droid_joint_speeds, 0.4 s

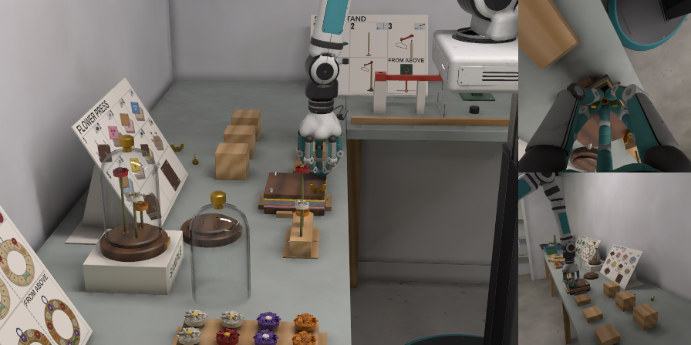R joints -13 43 126 1 10 -82, 439 87 69, 1 0 -100, -6 100 0, 10, tips 0 -16 145, 15 -6 145, 7 10 144, -6 9 143, -13 -3 145. Torso joints 864. Base. Camera 409 1856 730, 9 -93 -35, -100 -9 -1

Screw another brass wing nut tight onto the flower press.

[0.00, 0.00, -0.01, -0.06, 0.02, 2.04, 1.00, 0.000, 0.000, 0.000, 0.000, 0.000, 0.000, 0.000, 0.000, 0.000, 0.000, 0.000, 0.000, 0.000, 0.000, 0.000, 0.000, 0.000, 0.000, 0.000]
